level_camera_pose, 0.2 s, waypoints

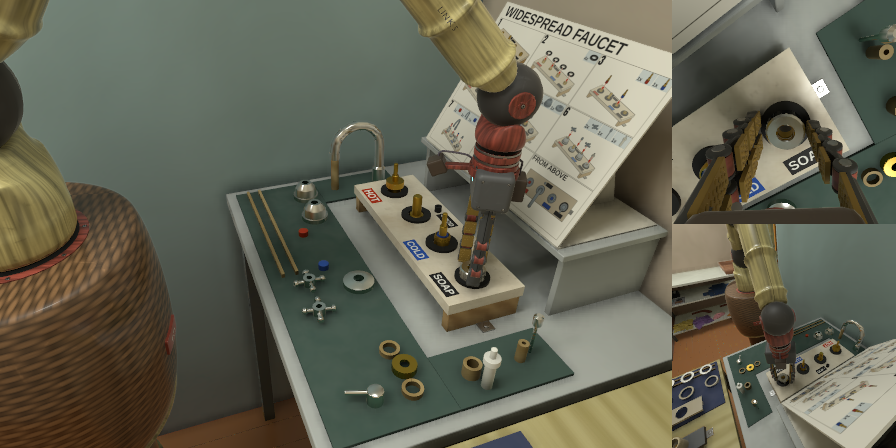R 217 517 671, -3 100 1, -19 0 -98, 48. Camera 599, 0 55 84, 100 1 0
R554629418497600501481500402048

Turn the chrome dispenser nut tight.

R554629418497600501517501401035
